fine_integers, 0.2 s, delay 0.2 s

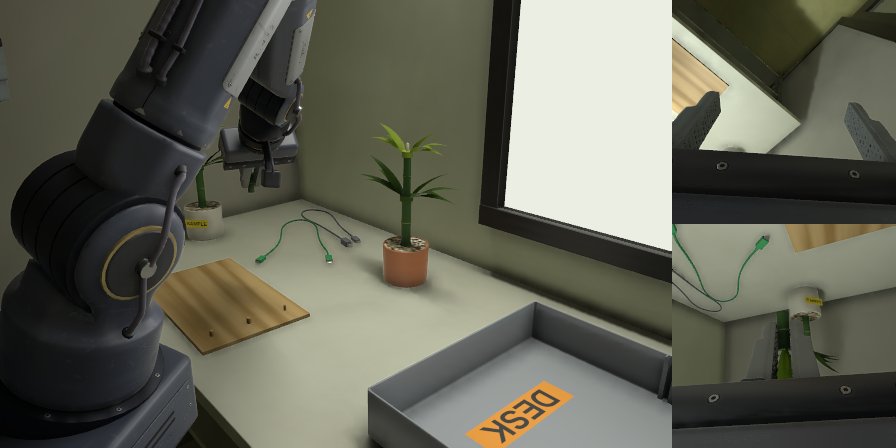R 513 -152 870, 58 41 -70, -58 82 0, 10. L 344 207 1030, 0 0 -100, 0 100 0, 110. Base. Camera -330 -507 1110, 91 23 -34, 23 -97 -2
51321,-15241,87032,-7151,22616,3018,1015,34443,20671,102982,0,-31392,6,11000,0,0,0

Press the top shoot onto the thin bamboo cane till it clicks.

53222,-24264,92105,-5848,22942,2488,0,34435,20661,102991,0,-31405,3,11000,-25,9,1
